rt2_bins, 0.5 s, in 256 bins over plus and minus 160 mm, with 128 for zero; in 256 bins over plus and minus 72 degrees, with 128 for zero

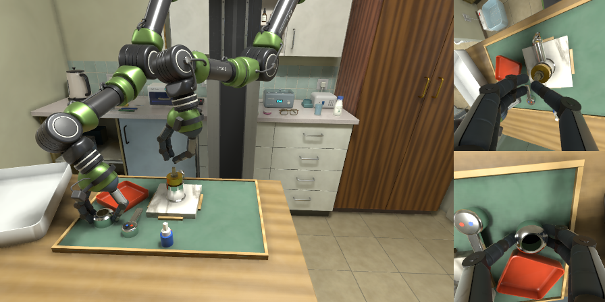R 609 -321 908, 0 -6 -100, 0 -100 6, 40, tips 0 -28 144, 12 29 146, -12 29 146. L 517 -154 1041, -13 -37 -92, 33 86 -39, 4, tips 0 11 145, 12 -10 146, -12 -10 146. Base. Camera 1117 4 1343, -90 -2 -43, -3 100 2

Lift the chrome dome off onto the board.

0 128 128 128 128 128 128 201 128 105 138 128 147 135 128 147 135 128 128 128 132 127 105 193 128 142 128 128 114 128 128 115 128 128 128 128
